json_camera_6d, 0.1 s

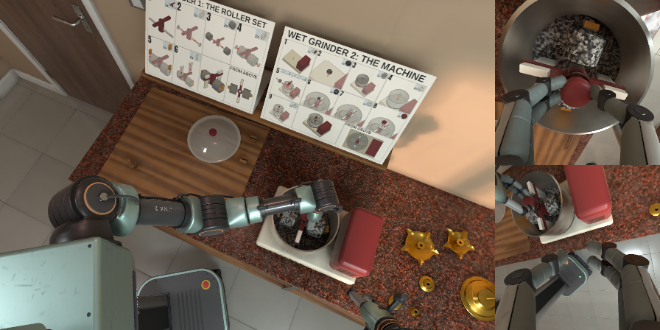R 301 353 848, -5 -6 100, 78 62 8, 25, tips 0 -22 145, 12 20 147, -12 21 147. L 209 174 1083, 0 38 92, -13 92 -38, 31, tips 0 24 145, 12 -22 146, -12 -26 146. Base. Camera 1300, 0 -38 -92
{"right": {"position": [0.301, 0.353, 0.848], "rotation": [0.623, -0.782, -0.016, 0.780, 0.620, 0.078], "gripper": 0.025, "thumb": [0.000, -0.022, 0.145], "index": [0.012, 0.020, 0.147], "middle": [-0.012, 0.021, 0.147]}, "left": {"position": [0.209, 0.174, 1.083], "rotation": [0.991, 0.125, -0.049, -0.134, 0.916, -0.379], "gripper": 0.031, "thumb": [0.000, 0.024, 0.145], "index": [0.012, -0.022, 0.146], "middle": [-0.012, -0.026, 0.146]}, "base": [0.000, 0.000, 0.000]}

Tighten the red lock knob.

{"right": {"position": [0.301, 0.353, 0.848], "rotation": [0.623, -0.782, -0.016, 0.781, 0.620, 0.078], "gripper": 0.024, "thumb": [0.000, -0.021, 0.145], "index": [0.012, 0.020, 0.147], "middle": [-0.012, 0.021, 0.147]}, "left": {"position": [0.207, 0.174, 1.082], "rotation": [0.827, 0.521, -0.212, -0.562, 0.763, -0.318], "gripper": 0.016, "thumb": [0.000, -0.006, 0.131], "index": [0.012, 0.001, 0.137], "middle": [-0.012, -0.001, 0.137]}, "base": [0.000, 0.000, 0.000]}
